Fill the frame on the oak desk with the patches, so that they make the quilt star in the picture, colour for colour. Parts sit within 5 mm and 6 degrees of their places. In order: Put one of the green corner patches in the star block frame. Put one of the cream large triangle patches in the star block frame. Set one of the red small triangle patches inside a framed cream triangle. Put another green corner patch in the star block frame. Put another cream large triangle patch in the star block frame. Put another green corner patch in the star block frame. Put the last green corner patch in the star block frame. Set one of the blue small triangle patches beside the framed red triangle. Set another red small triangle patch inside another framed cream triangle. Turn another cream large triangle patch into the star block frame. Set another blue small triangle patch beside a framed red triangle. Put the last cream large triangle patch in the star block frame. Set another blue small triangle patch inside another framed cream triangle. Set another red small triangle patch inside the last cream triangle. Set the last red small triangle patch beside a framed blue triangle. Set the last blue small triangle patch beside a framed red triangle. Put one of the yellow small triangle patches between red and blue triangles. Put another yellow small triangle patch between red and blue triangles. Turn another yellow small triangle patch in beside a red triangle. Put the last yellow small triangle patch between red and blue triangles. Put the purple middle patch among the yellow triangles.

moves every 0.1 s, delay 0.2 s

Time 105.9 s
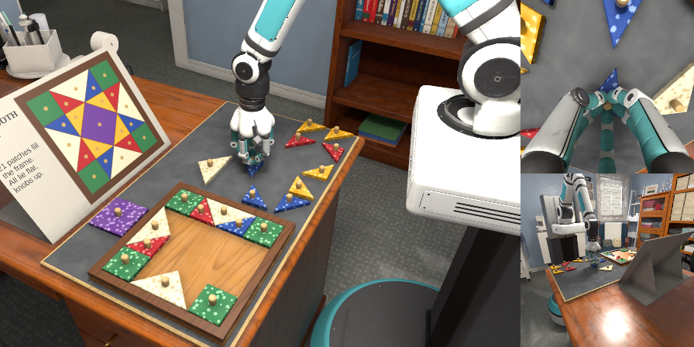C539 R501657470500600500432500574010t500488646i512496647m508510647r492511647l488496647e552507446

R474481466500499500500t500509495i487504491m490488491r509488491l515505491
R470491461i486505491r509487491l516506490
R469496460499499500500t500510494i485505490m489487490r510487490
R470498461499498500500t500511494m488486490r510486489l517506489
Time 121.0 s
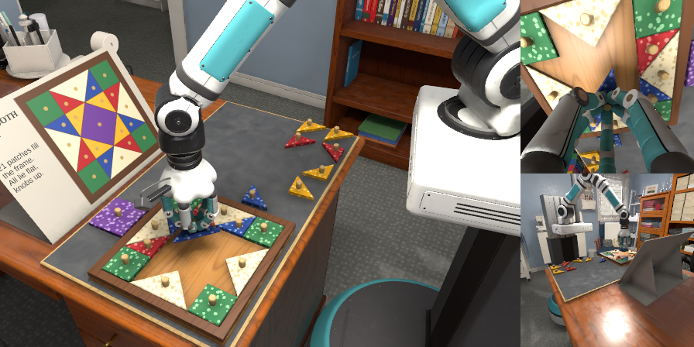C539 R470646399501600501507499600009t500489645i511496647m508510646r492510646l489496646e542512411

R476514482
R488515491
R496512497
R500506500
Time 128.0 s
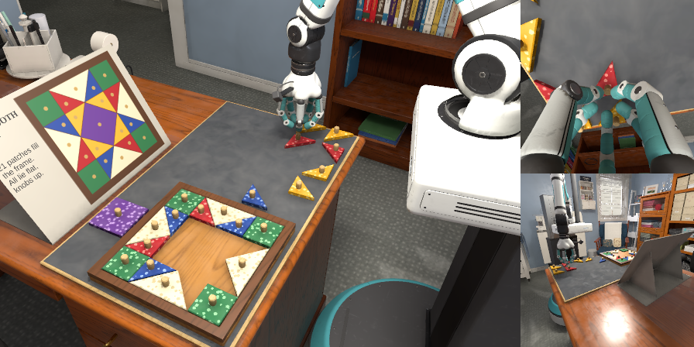C539 R532653499500600500510500599027t500478646i521493646m512517647r487517647l479493647e568504461

R501511499t500505500i495502500m497496500r504495499l505502500
R501505499t500505500i495502500m497496500r504495499l505502500
Rt500504500i495502500m497496500r503495500l505502500
Rt500505500i495502500m497496500r503496500l505502500
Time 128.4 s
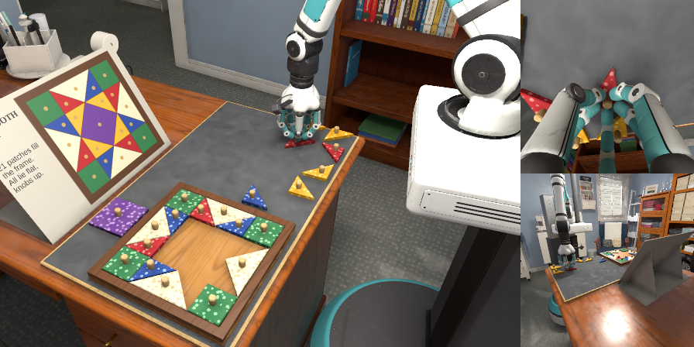C539 R532661499501600500510500599017t500483646i517494647m510514647r491513647l483494647e564508465

Rt500499500i495502500m499499500r500500499l506502500
Rt500500499i500500499r500500499l506502499
R501498500t500505497i492502495m495493495r505493495l507502495
R501493500t500511495i486504491m491487491r510487492l513504491
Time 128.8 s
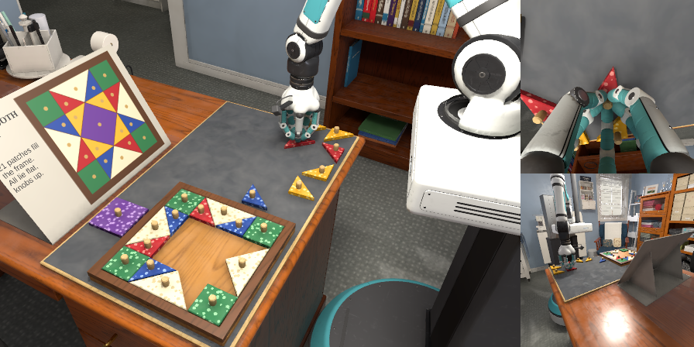C539 R532661499500600500510500599011t500486647i514496648m508511648r492510648l488496648e564508465

R500485499t500514493i480506488m488483487r513482488l518506487
R498472492
R495465482r511484488
R491471468i482507488
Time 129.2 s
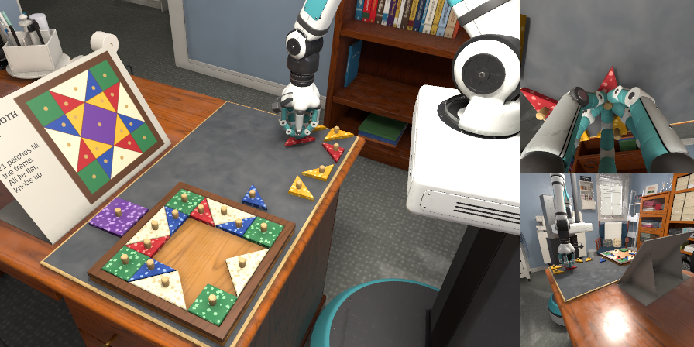C539 R531658499500600500510500599009t500487646i513495647m508510647r493509647l489496647e565506464

R486483456
R484492451
R484497450
R484499449499499500500
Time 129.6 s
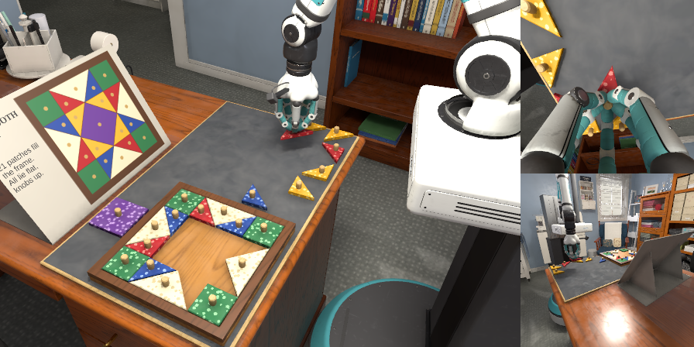C539 R527647486500600500510499599008t500488646i513495647m507510647r494509647l489496647e569498451

R484500449
R483500450
R483500449
R484499449
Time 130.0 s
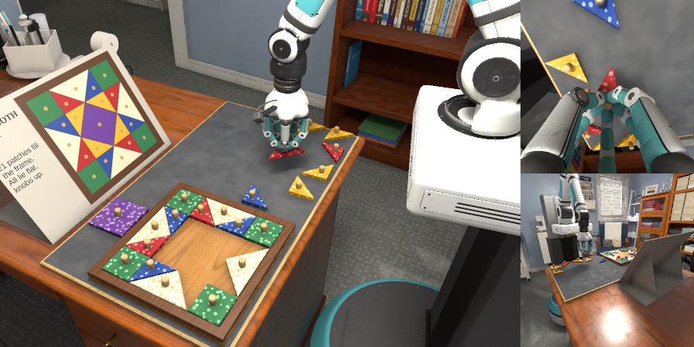C539 R519646464501600501509499600008t500488646i513495647m507510647r494509647l489496647e567496440

R484499450t500513492m489485489l516506489
R483500450499499501500
R483500450
R483499450
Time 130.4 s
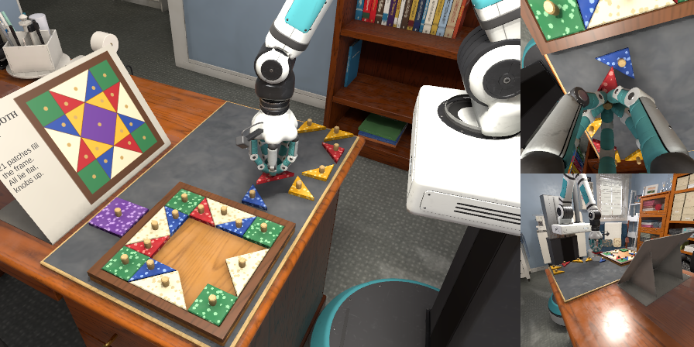C539 R512646441501600501509499600008t500488646i513495647m507510647r494509647l489496647e563496430

R484499450
R484501450
R484503452r511483487
R487509461
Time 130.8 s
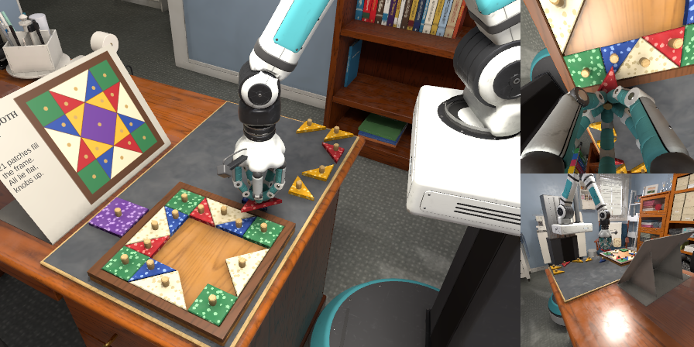C539 R504646419500600501508499600008t500488646i513496647m507510647r494509647l490496646e559498420

R491515472
R495515486
R499511496r512483487l515505490
R501506500
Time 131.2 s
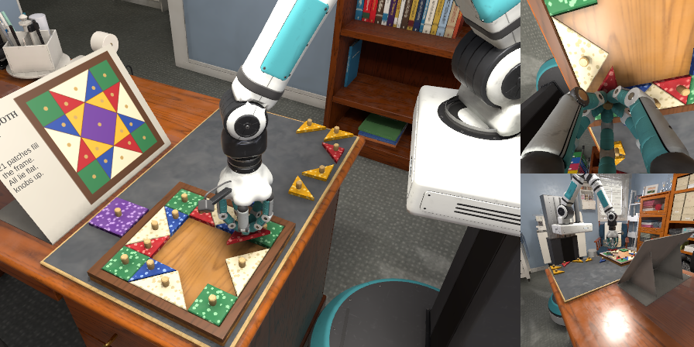C539 R498650401500600501508499600008t500488646i513496647m507510647r493509647l490496646e553503412

hold
hold
hold
hold
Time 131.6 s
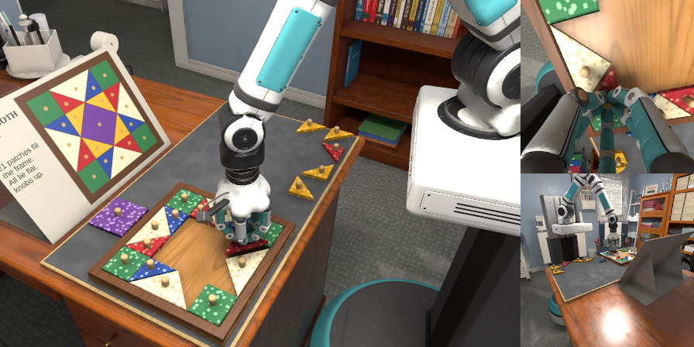C539 R497654400500600500508500600008t500488646i513496647m507510647r494509647l490496646e551505411

hold
R502499502
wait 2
Rt500514492i482508488m490484489r512483486l514506491
hold
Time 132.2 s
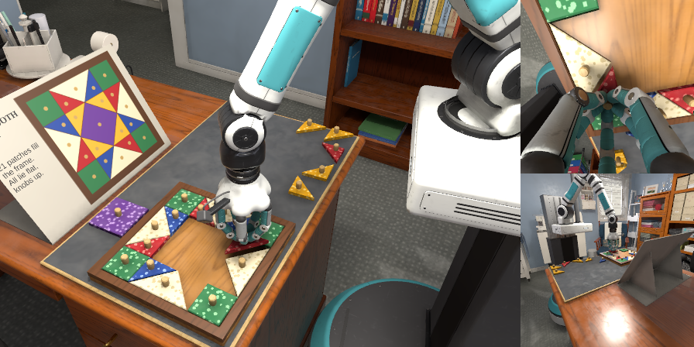C539 R497654400500600500508500600008t500488646i513496647m507510647r494509647l490496646e551505411

hold
R502500500500502500500
R502502500500503500500
R502505500500502500500
R501506500
R501506500
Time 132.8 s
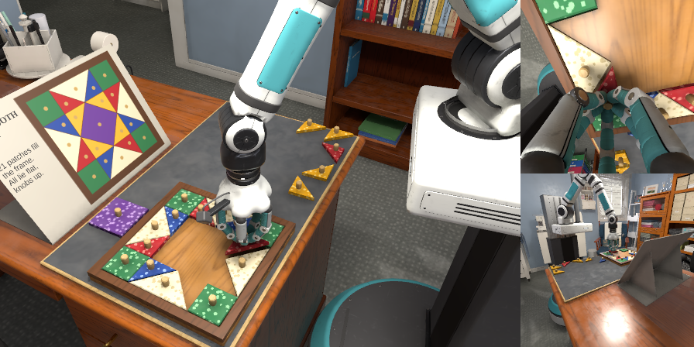C539 R498654400500600500511500599008t500488646i513496647m507510647r494509647l489496646e550505411

R502506500t500511494i486506492m492488492r509486490l510504494
R503504501t500504498i495502498m497496498r503495497l504501498
R503502501t500499500i501500500m500501500r500501500l499500500
R502501501
